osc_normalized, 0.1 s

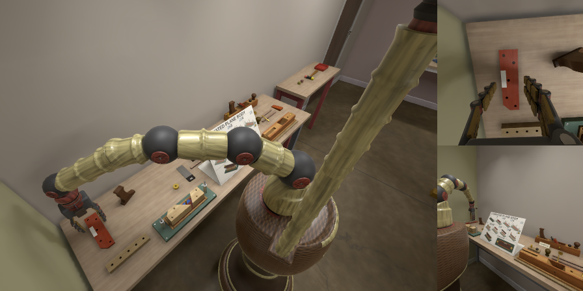R 704 446 71, 1 0 -100, -24 -97 0, 68. Base. Camera 50 516 914, 36 -63 -69, -86 -51 2

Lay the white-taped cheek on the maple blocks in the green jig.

[-0.005, 0.003, -0.023, 0.000, 0.000, 0.000, -0.04, 0.000, 0.000, 0.000]
